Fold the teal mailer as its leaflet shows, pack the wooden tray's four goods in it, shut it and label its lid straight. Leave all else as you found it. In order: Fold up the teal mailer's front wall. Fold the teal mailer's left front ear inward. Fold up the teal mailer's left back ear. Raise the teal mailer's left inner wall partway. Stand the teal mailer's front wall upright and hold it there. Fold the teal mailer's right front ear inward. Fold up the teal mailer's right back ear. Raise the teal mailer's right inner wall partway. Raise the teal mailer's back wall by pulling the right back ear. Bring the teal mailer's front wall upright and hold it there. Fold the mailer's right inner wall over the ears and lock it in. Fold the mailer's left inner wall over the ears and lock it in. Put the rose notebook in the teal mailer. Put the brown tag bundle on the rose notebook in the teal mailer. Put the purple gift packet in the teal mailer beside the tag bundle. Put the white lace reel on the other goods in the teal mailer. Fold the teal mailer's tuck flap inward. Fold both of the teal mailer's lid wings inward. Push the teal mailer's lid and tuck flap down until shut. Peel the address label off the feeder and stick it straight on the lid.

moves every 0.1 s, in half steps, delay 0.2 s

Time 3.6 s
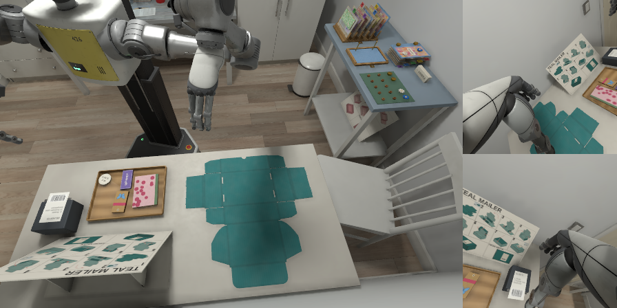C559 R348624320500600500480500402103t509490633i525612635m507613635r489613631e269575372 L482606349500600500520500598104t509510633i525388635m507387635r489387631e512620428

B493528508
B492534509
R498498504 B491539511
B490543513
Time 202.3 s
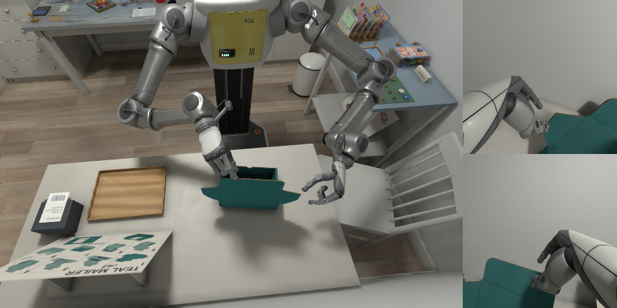C559 R502642318550569448495442418016t515527634i516573635m506547580r489543571e404662394 L564673313413544475472499596016t515472635i517426636m507453580r489456571e642644428

Ri500496500
R498500504t500502500i500496500
Rt500502501i500496500
Rt500502501i500496500
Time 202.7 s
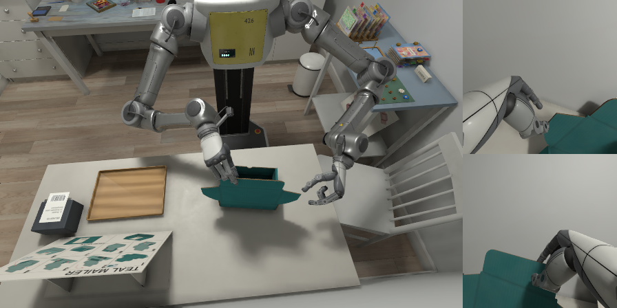C559 R502647317549569448494443418011t515531634i517569635m506547580r489543571e405666396 L564673312413544475472499596016t515472635i517426636m507453580r489456571e642644428

Rt500503500i500495500
Rt501505500i501495500
Rt501505500i501495500
Rt501504500i501495500
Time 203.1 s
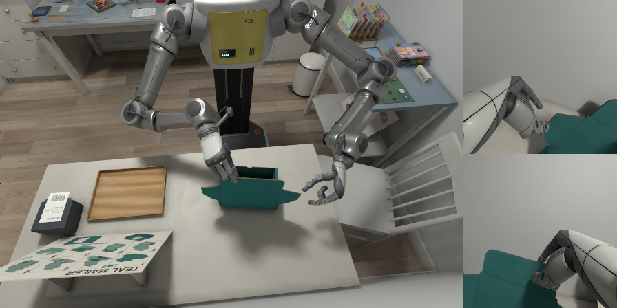C559 R502648317549569448494443418005t516534634i517564636m506547580r489543571e405666397 L564673312413544475472499596016t515472635i517426636m507453580r489456571e642644428

Rt501505500i500495500
Rt501504500i500495500
Rt500501499i500498499
Rt501507497i502491496m500500499r500500499
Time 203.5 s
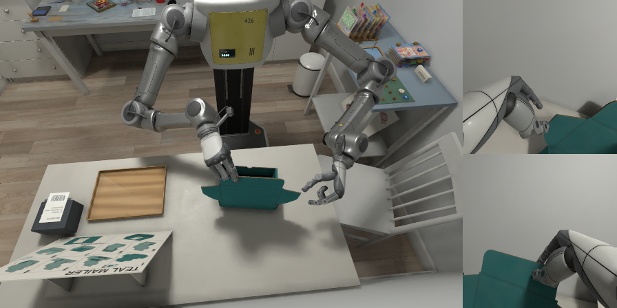C559 R502648318549569448494443418000t517539635i517560636m506547580r489543571e405666396 L564673312413544475472499596016t515472635i517426636m507453580r489456571e642644428

R498498501t501513495i503485494m500500496r500500497
Rt502517494i503484494
R498496504t501517494m500500497r500500497
R499500521490500500500t501517494i502486494m501500497r500500497
